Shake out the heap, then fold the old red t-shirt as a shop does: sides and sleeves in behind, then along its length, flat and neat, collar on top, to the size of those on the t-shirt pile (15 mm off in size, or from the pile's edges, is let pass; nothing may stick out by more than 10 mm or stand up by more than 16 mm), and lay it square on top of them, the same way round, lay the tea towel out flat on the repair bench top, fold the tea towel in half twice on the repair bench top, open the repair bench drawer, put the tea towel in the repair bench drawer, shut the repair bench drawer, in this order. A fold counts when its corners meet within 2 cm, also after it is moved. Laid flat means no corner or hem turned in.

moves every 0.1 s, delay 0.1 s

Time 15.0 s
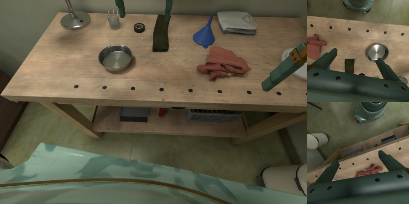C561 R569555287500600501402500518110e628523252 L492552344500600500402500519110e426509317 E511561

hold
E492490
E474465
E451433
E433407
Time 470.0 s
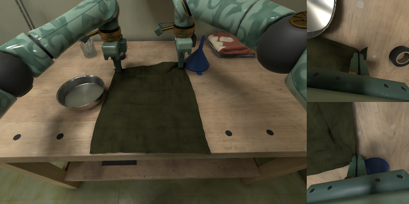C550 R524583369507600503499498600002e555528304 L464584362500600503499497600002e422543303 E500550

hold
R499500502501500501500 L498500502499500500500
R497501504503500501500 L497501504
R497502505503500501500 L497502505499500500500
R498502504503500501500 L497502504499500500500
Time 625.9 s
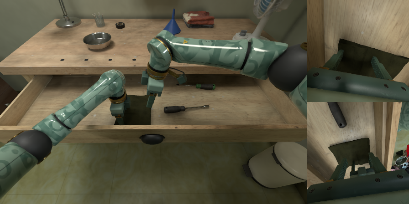C550 R492600338480598500500500400060e569540305 L463633339500600501501499600078e416588284 E500550

L496499501
L496499501
hold
hold
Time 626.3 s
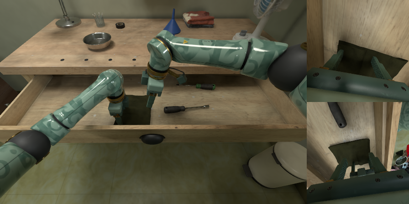C550 R492600338480598500500500400060e569540305 L461633340500600501501499600078e416588284 E500550

hold
L500496500
L500493500
L500490499
L500489499499500500500
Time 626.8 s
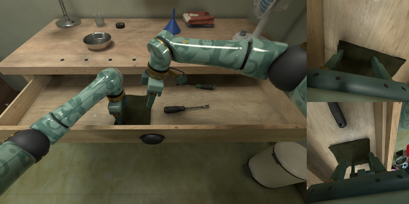C550 R493600338480598500500500400060e569540305 L461631340500600501501499600078e415587284 E500550

L499487500
L498486501
L496484501
L495482501
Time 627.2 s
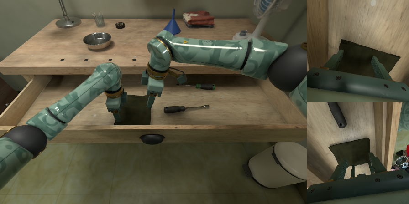C550 R492600338480598500500500400060e569540305 L460626340500600500501500600078e414584286 E500550

L494481502
L493482502
L495488501
hold
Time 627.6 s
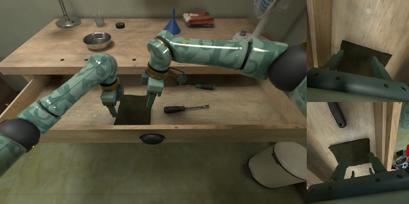C550 R492600338480598500500500400060e569540305 L458618341500600500501500600078e411580288 E500550

hold
hold
R508496498 L496497500501499500496
R517492496501500500505 L491494501501499500490
R526488494 L485491501501500500500
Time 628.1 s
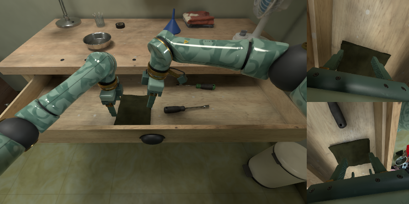C550 R494600338480598500500500400060e570540305 L457618341500600500500500600075e410579288 E500550

R532486493502500500503 L482489502501500500494
R536485492 L479488503502500500500e488496496
R537484492501500500504 L479488502502500500494e488497495
R536484492501500500500 L479488502
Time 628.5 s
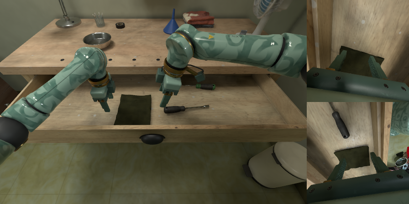C550 R507594335479598503499503400068e584536301 L449613342500600502500498600062e405577287 E500550

R536484492501500500503 L479488502501500500493
R536485493502500500500 L480488503502500500500
R536485493502500500503 L479488503502500501494
R536484492 L479488502502500500500
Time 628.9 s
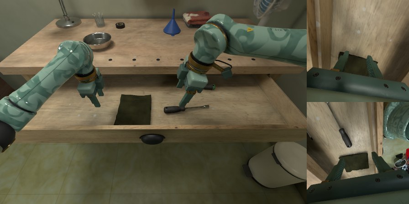C550 R523588332479598506499506400075e599532294 L440609344500600505500495600049e399574285 E500550

R535485492501500499500 L480488502501500500497
R528487494 L484491502501500500500
R520491496501500500500 L488493501
R510495498
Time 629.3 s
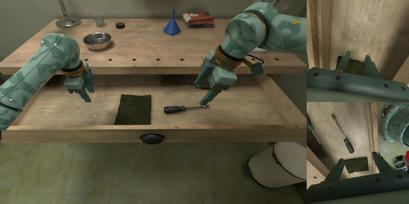C550 R537582330479597508499508400078e610530286 L432604345500600507500493600040e394571283 E500550

R503499499500500500503
L500500500
hold
hold
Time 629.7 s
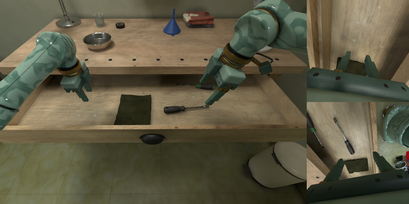C550 R540581329479597509499509400081e612529283 L430603345500600507500493600040e393571283 E500550

hold
L501497488500500500480
L501496477500500500460e486500489
L500496473
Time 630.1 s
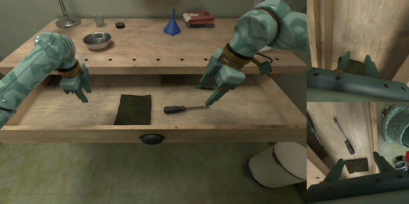C550 R540581329479597509499509400081e612529283 L430602342500600507500493600025e392570282 E500550

L501496474
L501497484
hold
L500500499
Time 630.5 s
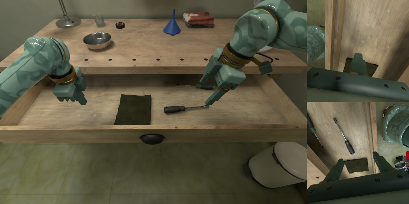C550 R540580329479597509499509400081e612529284 L431601333500600507500493600000e386569277 E500550

hold
R500499499 L500499499500501501500
L504498497500504501500
L509497495501507500500
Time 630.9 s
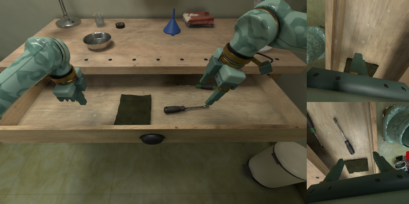C550 R540580329479597509499509400081e612529284 L431601333499600507502493600000e386569277 E500550

L514497492501512501500
L518497489500515502500
L519496488500517502500
L519497488501517501500
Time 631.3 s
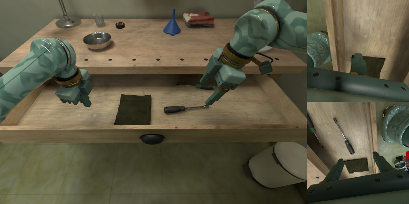C550 R540580329479597509499509400081e612529284 L436600330499600508517492598000e387569279 E500550

L519498487501517501500e503498504
L518498487500517501500
L518498488500517501500
L518499488500517501500
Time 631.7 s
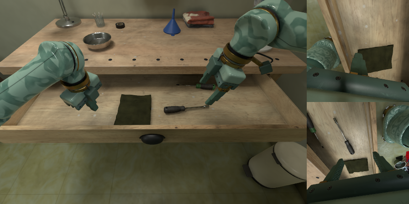C550 R540580329479597509499509400081e612529284 L445599324499600509545492589000e389568281 E500550

L517499488501516501500
L516499487501516502500e504496505
L516500487501517502500e505495506
L516499488502517502500e507500505
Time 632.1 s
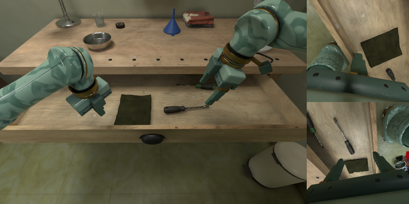C550 R540580329479597509499509400081e612529284 L453599319499599511566492575000e391568283 E500550

L517500487502516502500
L517501486503515503500
L517501486504516503500e507498507
L517502485504516503500e507498507
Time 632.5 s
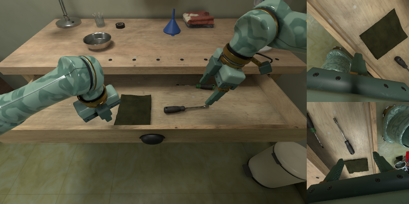C550 R540581329479597509499509400081e612529284 L460600313498599515583493556000e395569285 E500550

L516503485504516503500
L516504486504516503500e509503505
L514505488504516503500e508501504
L512505489504516503500e507503503
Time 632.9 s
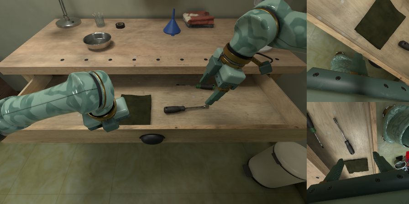C550 R540580329479597509499509400081e612529284 L466601308498598521593494536000e399569288 E500550

L510506490505515503500e506505501
L508510493506514503500e503507499
L506519496509513503500
L504529498511511503500
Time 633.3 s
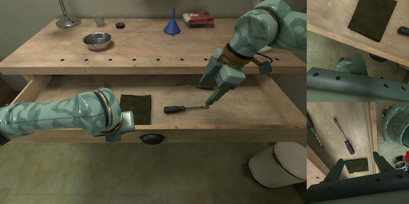C550 R540581329479597509499509400081e612529284 L471605304499595531599497511000e401570289 E500550

L502530500512508503500
L500527501512506503500
L500520503510503501500
L500512505507501500500
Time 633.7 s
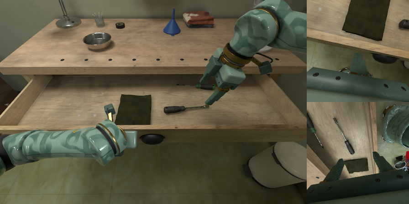C550 R540580329479597509499509400081e612529284 L472618304500589546600501499000e402585279 E500550

L499506503
hold
hold
hold
L501499506501500500500
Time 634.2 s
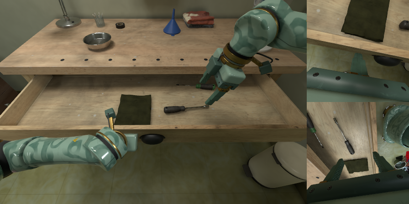C550 R540580329479597509499509400081e612529284 L472620305500586550600501499000e401587276 E500550

L501500512503499500500
L501500519505499499500
L500500527506500499500
L500500531507500500500
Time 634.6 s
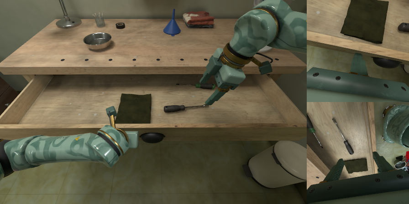C550 R540580329479597509499509400081e612529284 L473620310500585553600500499000e401587277 E500550

L499500531507499500500
L499500529507499500500
L499499529507500500500
L500500529507500500500
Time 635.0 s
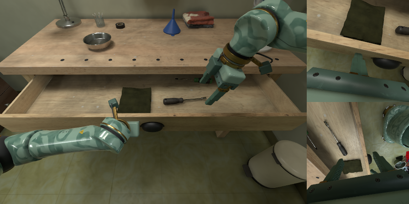C550 R540580329479597509499509400081e612529284 L473620322500579561600500500000e401585279 E500550

L499500530507500500500
L499500529507500500500
L499500529507500500500
L500500529507500500500
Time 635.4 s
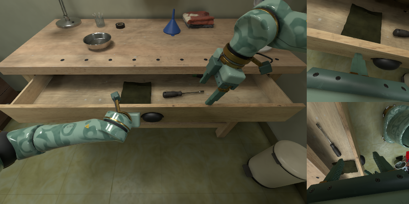C550 R540580329479597509499509400081e612529284 L473621334500573569600500500000e401583281 E500550

L500500529507500500500
L500500528508500500500
L499500527508500500500
L500501527507500500500
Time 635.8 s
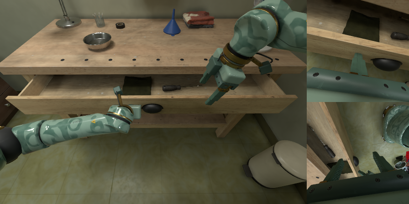C550 R540580329479597509499509400081e612529284 L473621346500565576600500500000e403581283 E500550

L500501528507500500500
L500501528507500500500
L500500527507500500500
L500500526507500500500
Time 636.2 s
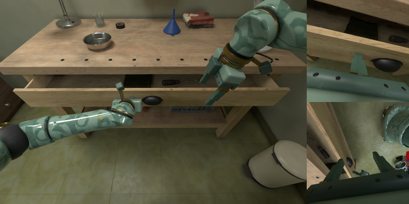C550 R540580329479597509499509400081e612529284 L473621358500556583600500500000e406581285 E500550

L500500526507500499500
L500500527506500499500
L500501527505500500500
L500501527506500500500
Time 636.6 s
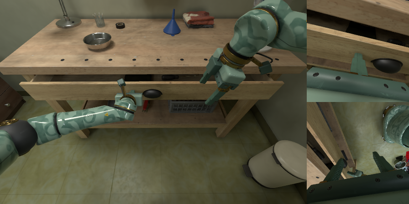C550 R540580329479597509499509400081e612529284 L473622370500547588600500500000e410580288 E500550

L500501526506500500500
L500500526506500500500
L500500526505500500500
L500500526504500500500
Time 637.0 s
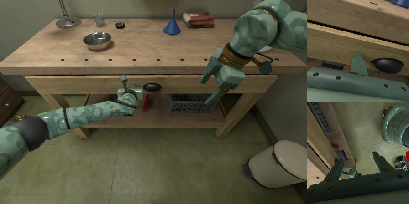C550 R540580329479597509499509400081e612529284 L473622382500539592600500500000e416579291 E500550

L500500525504501500500
L500499520503501500500
L500499514502500500500
L500499507
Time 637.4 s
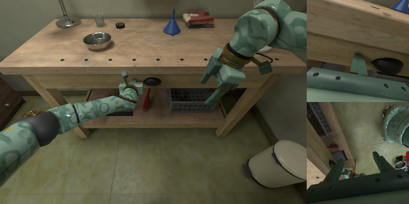C550 R540580329479597509499509400081e612529284 L473622392501533594600500499000e423578293 E500550

hold
hold
hold
L500500502
L500500504
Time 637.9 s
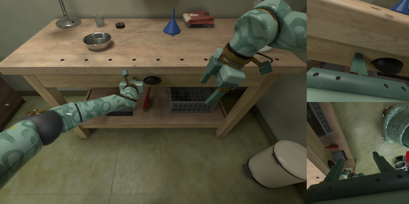C550 R540580329479597509499509400081e612529284 L473622394500533595600500500000e425578294 E500550

L500500505
L500500505
L500499504
L500499503
